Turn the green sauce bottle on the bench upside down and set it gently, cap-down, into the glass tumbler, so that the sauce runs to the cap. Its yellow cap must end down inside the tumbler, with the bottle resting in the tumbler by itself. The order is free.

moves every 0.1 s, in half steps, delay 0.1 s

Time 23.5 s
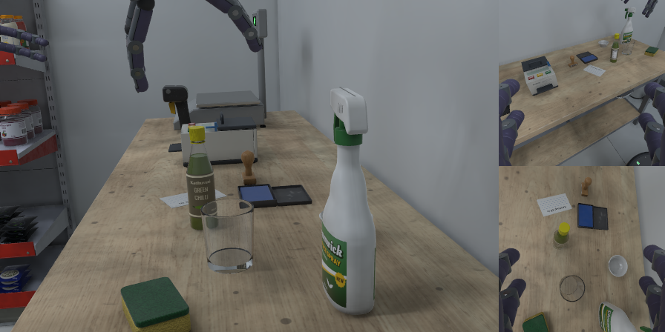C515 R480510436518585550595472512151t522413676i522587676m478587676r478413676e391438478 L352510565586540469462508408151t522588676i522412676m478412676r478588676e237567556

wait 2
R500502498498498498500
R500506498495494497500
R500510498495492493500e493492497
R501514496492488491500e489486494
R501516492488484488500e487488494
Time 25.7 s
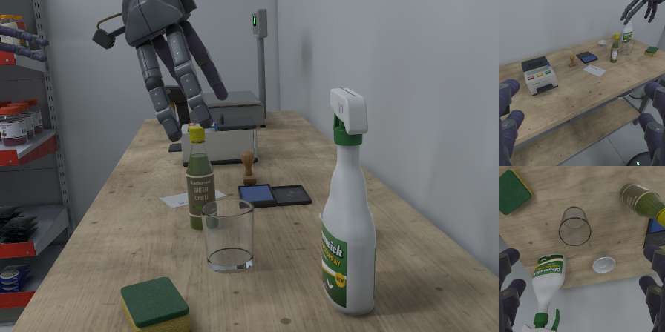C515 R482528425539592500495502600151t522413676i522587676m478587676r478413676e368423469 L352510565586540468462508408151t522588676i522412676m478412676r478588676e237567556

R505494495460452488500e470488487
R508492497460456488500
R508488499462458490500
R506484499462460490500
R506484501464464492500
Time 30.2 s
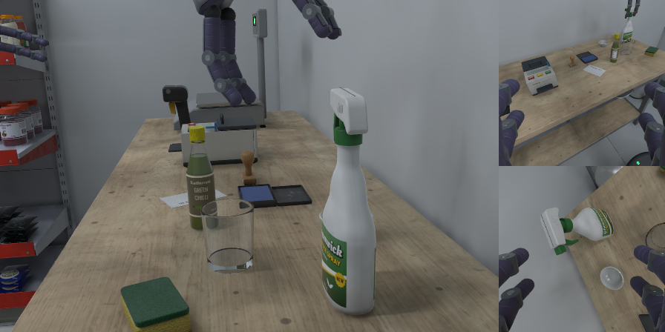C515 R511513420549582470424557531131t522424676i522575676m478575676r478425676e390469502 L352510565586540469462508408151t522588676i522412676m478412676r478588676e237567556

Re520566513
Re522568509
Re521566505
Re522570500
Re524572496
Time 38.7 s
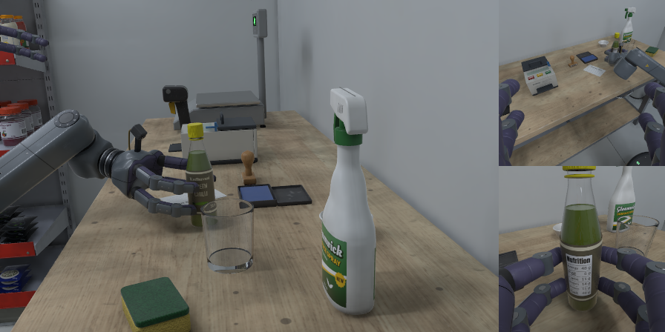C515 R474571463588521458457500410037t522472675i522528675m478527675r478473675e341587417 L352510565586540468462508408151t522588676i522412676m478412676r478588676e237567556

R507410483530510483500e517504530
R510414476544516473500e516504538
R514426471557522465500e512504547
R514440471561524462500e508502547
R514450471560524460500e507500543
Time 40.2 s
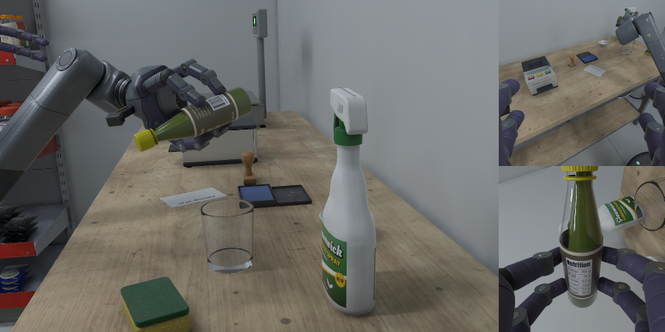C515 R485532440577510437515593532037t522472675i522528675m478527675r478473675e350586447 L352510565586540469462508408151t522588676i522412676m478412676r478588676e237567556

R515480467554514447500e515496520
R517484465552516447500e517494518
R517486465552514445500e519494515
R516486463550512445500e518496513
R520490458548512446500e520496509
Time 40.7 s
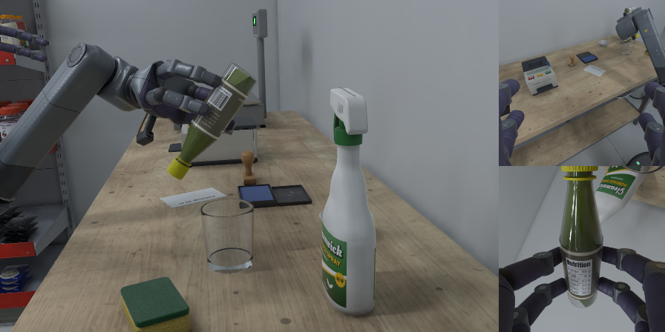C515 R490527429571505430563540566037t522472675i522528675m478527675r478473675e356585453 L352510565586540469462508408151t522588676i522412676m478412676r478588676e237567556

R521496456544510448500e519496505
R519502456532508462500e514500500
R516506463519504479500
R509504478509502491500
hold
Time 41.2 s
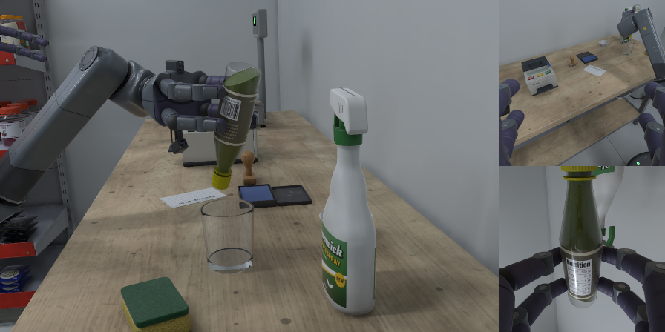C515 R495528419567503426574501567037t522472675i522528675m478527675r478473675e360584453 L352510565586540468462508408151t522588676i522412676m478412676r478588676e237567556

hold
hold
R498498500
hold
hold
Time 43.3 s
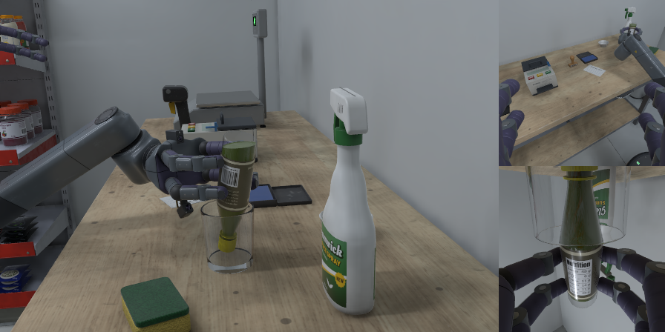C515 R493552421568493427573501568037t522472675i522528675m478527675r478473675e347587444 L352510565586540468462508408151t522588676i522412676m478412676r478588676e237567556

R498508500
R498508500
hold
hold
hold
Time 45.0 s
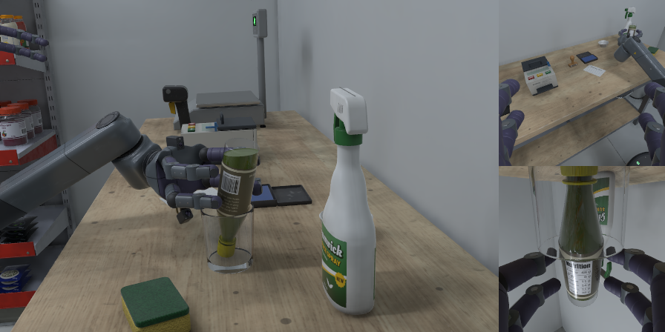C515 R492555421568493427573501568058t522462676i522538676m478539676r478461675e346587443 L352510565586540468462508408151t522588676i522412676m478412676r478588676e237567556

R479492522t500495500i500505500m500504500r500495500e492502487
R467484536m500504500e491502481
R459476545t500496500i500504500m500505500r500495500e494502473
R453464550t500496500i500504500m500505500r500496500e492502487
R452452552t500496500i500504500m500504500r500496500e491498506
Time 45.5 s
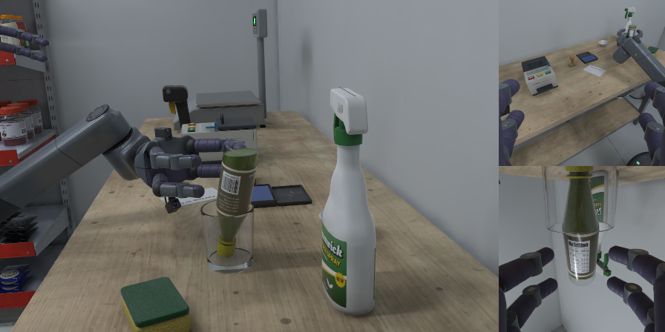C515 R486551428568493427573501568068t522456676i522543675m478544676r478457675e344588439 L352510565586540468462508408151t522588676i522412676m478412676r478588676e237567556

R455446550t500495500i500505500m500505500r500495500e505500493
R460446543i500504500e516502487
R472456529t500495500i500506500m500505500r500495500e512502502
R483468519
R492482511
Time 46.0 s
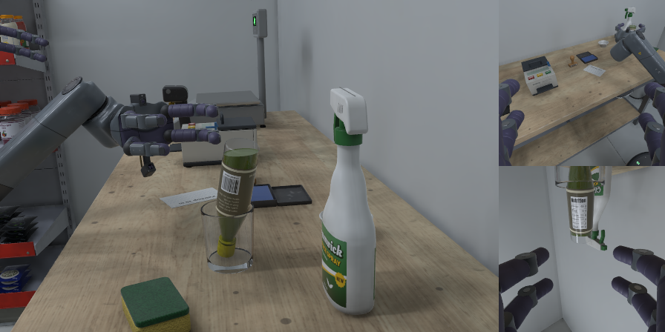C515 R474537441568494427573501568082t522449676i522550675m478550676r478450675e345588439 L352510565586540468462508408151t522588676i522412676m478412676r478588676e237567556

hold
hold
R500500498
hold
hold
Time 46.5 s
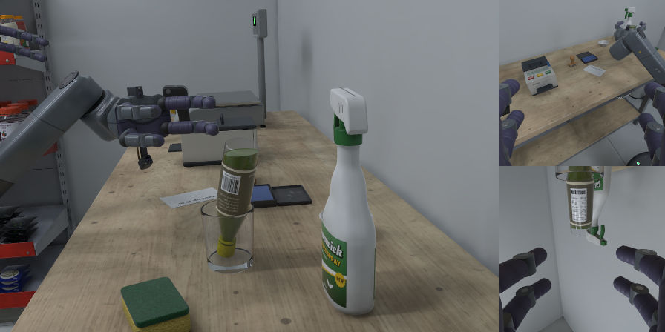C515 R473536442568493427573501568086t522448675i522552675m478552676r478448675e345588440 L352510565586540468462508408151t522588676i522412676m478412676r478588676e237567556

hold
hold
hold
hold
hold
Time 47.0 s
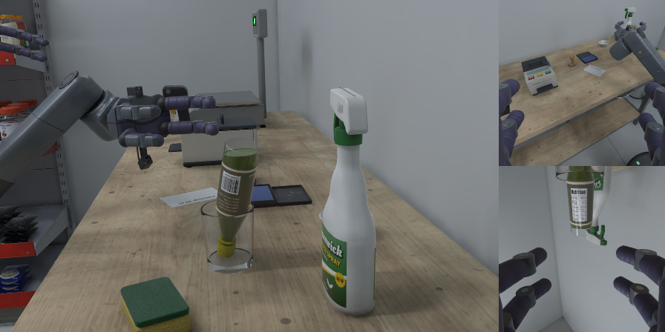C515 R473536442568493427573501568086t522448675i522552675m478552676r478448675e345588440 L352510565586540469462508408151t522588676i522412676m478412676r478588676e237567556

hold
hold
hold
hold
hold
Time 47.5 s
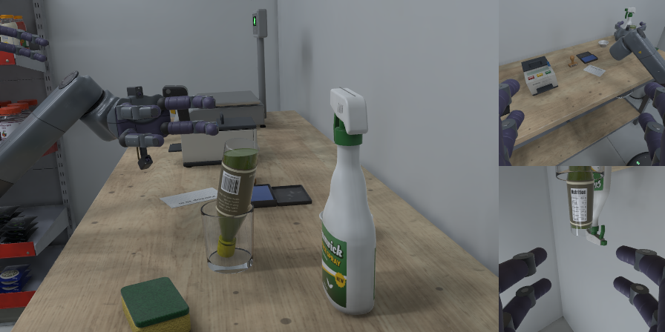C515 R473536442568493427573501568086t522448675i522552675m478552676r478448675e345588440 L352510565586540469462508408151t522588676i522412676m478412676r478588676e237567556

done
